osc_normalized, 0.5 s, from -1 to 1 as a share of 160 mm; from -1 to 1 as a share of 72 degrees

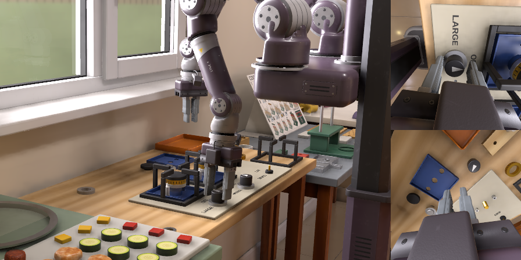R 493 -192 141, -1 1 -100, -62 -78 0, 17. L 212 175 37, 1 10 -99, 99 -16 -1, 45. Base. Camera -433 1540 514, 45 -87 -21, -88 -47 3

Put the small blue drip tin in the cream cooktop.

[-0.084, 0.248, -0.350, -0.002, -0.003, -0.452, 0.65, 0.006, 0.339, 0.197, -0.055, 0.014, -0.130, 0.03, 0.000, 0.000, 0.000]
